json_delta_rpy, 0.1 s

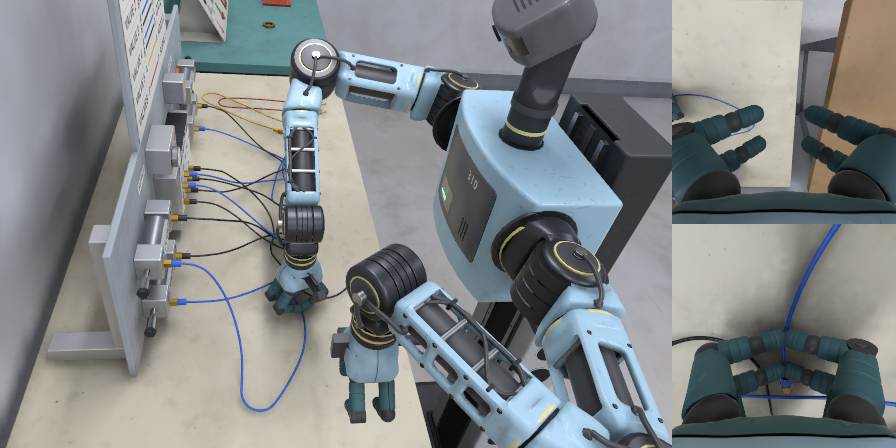R 369 -44 -5, -1 0 -100, 92 40 -1, 0, tips 19 -5 108, 19 6 108, -19 5 108, -19 -5 108. L 318 277 190, 0 0 -100, 1 100 0, 35, tips 19 26 110, 19 -26 110, -19 -26 111, -19 26 110. Base. Camera 472 675 842, -17 -74 -65, -99 13 11

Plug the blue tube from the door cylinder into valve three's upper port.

{"right": {"position": {"x": -2.4, "y": 5.9, "z": 13.4}}}
